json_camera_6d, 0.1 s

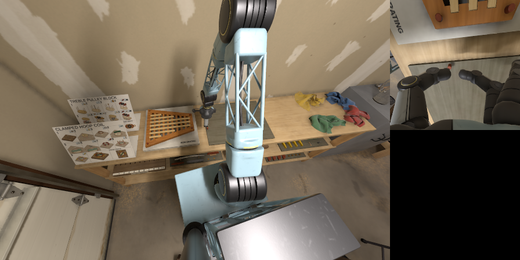R 81 -65 1037, -1 53 85, 2 -85 53, 15, tips 0 -21 158, 30 124 158, 0 18 160, -30 123 158. Base. Head -16 57. Camera 930, 0 -54 -84
{"arm": {"position": [0.081, -0.065, 1.037], "rotation": [-1.000, -0.020, 0.006, 0.020, -0.848, 0.529], "gripper": 0.015, "thumb": [0.000, -0.021, 0.158], "index": [0.030, 0.124, 0.158], "middle": [0.000, 0.018, 0.160], "ring": [-0.030, 0.123, 0.158]}, "base": [0.000, 0.000, 0.000], "head": [-0.278, 1.001]}

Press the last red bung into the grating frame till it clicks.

{"arm": {"position": [0.099, -0.042, 1.048], "rotation": [-0.998, 0.045, -0.032, -0.055, -0.839, 0.541], "gripper": 0.015, "thumb": [0.000, -0.020, 0.158], "index": [0.030, 0.124, 0.157], "middle": [0.000, 0.018, 0.160], "ring": [-0.030, 0.124, 0.157]}, "base": [0.000, 0.000, 0.000], "head": [-0.278, 1.001]}
